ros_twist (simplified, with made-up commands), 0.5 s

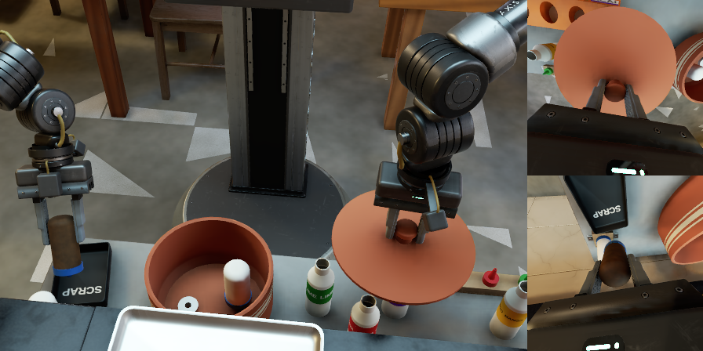R 549 -276 158, 56 12 -82, -21 98 1, 43. L 545 272 240, 0 0 -100, -11 -99 0, 33. Base. Camera 1115 124 963, -67 -8 -74, -11 99 0

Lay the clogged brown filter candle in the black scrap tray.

right_twist: {linear: {x: -0.035, y: -0.005, z: -0.101}, angular: {x: 0.14, y: -0.61, z: -0.02}}
right_gripper: {position: 0.034}
left_twist: {linear: {x: 0.000, y: 0.000, z: 0.000}, angular: {x: 0.00, y: 0.00, z: 0.00}}
left_gripper: {position: 0.000}
cmd_vel: {linear: {x: 0.000, y: 0.000}, angular: {z: 0.000}}
